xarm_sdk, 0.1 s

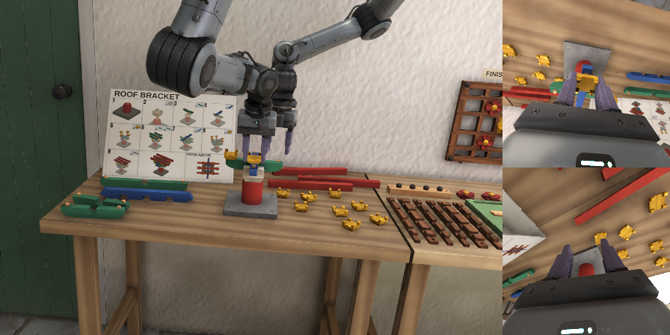R 366 -85 141, 0 0 -100, -76 -65 0, 53. L 229 92 176, 17 -12 -98, 57 82 0, 35. Base. Camera -670 707 508, 79 -53 -32, -54 -84 7
right.set_servo_cartesian([366.2, -85.5, 141.1, -180.0, 0.2, -49.6])
right.set_gripper_position(475)
left.set_servo_cartesian([229.1, 92.5, 175.7, 179.9, 11.8, 144.9])
left.set_gripper_position(321)
base.move(0.0, 0.0, 0.0)

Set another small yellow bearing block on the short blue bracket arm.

left.set_servo_cartesian([227.3, 93.8, 172.7, 179.9, 11.8, 144.7])
left.set_gripper_position(0)
base.move(0.0, 0.1, 0.0)
